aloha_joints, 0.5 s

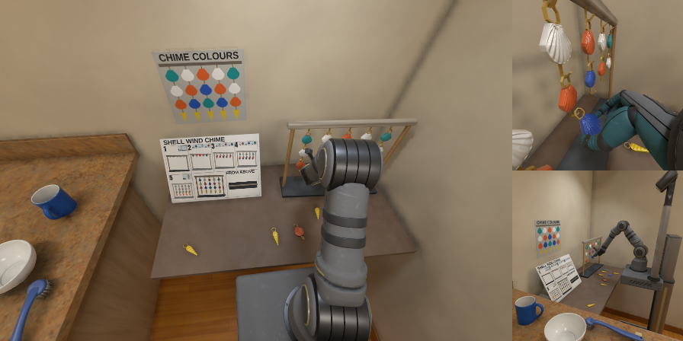R joints 11 35 -2 113 62 -34 26, 556 -196 194, 71 -4 -71, -5 -100 0, 23, tips 13 15 104, 12 63 105, 6 37 57. Torso joints 590. Base. Head -7 49. Camera 18 149 820, 66 -8 -75, -12 -99 0
[0.189, 0.617, -0.040, 1.978, 1.076, -0.586, 0.459, 0.28, 0.013, 0.015, 0.104, 0.012, 0.063, 0.105, 0.006, 0.037, 0.057, 0.590, 0.000, 0.000, 0.000, -0.118, 0.848]

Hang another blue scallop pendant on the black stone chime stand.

[0.184, 0.720, -0.033, 1.888, 1.065, -0.603, 0.485, 0.10, 0.013, 0.019, 0.103, 0.013, 0.059, 0.104, 0.006, 0.037, 0.057, 0.590, 0.000, 0.000, 0.000, -0.118, 0.848]
